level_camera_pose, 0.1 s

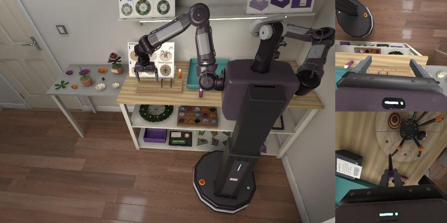R 690 840 1201, -1 100 0, 37 0 -93, 13. L -179 711 931, 0 100 0, -99 0 15, 110. Base. Camera 1031, -5 74 67, 100 7 0
R673710550499600500537500407013 L455678483500600500401500515110 B500500500

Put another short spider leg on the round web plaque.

R672710550500600500537500407000 B493483469
